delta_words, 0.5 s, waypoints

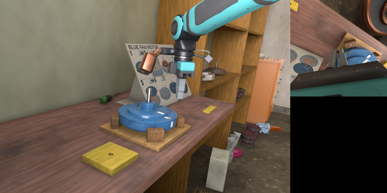R 134 191 767, 1 100 1, 15 1 -99, 7. Camera 297, 2 26 97, 100 -7 0

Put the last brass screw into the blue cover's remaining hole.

R left 104 up 16 near 133 tipnear 1 ccw 30 close 7
